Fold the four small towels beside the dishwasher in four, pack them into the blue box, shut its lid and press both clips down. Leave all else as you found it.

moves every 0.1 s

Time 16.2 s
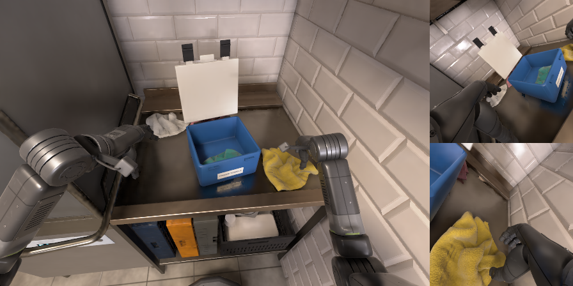C546 R581635360515599506514492599060t515509625i521584626m504585625r488585622l473587609e581626266 L453598332508596525474526407096t515512623i521394624m504394625r487393622l472396602e392606261 E494546

R510520504
R506523503
R504523502
R502518500
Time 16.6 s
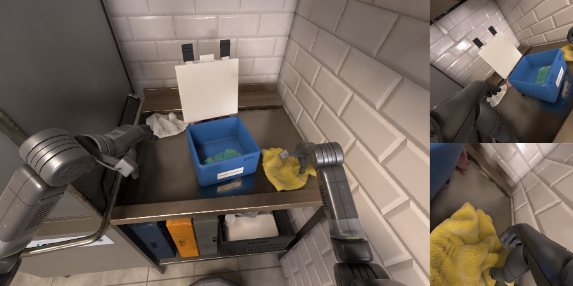C546 R584645362515599506514492599060t515509625i521584626m504585625r488585622l473587609e582627263 L453598332508597525474526407096t515512623i521394624m504394625r487393622l472396602e392606261 E494546

R501512500
R500505500
hold
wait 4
R500498499
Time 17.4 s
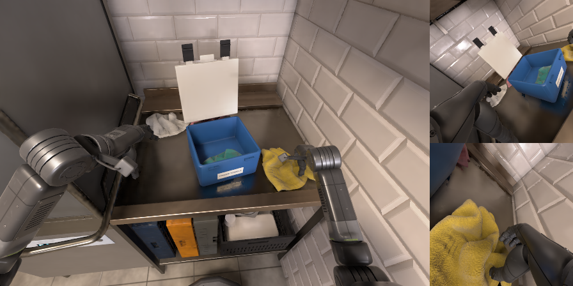C546 R584648362515599507514491599060t514509625i521584626m504585625r488585622l473587609e581628262 L453598332508596525474526407096t515512623i521394624m504394625r487393622l472396602e392606261 E494546

hold
hold
hold
R500500500t500504500i500496500m500495500r500495500l500495500
hold
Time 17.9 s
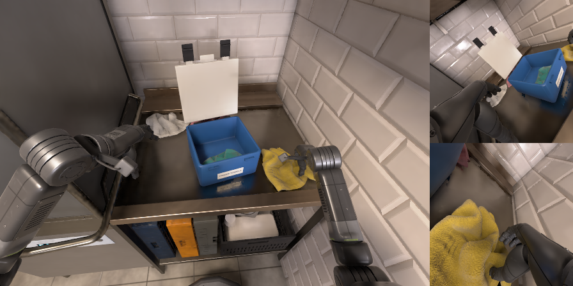C546 R584648362515599506514491599057t515511625i521582626m504582625r488583622l473584609e581628262 L453598332508596525474526407096t515512623i521394624m504394625r487393622l472396602e392606261 E494546

R499501500i500495500m500495500r500495500
Rt500504500i500495500m500495500r500495500l500496500
R500501499i500495500m500495500r500495500l500496500
Rt500504500i500494500m500495500r500495500l500496500
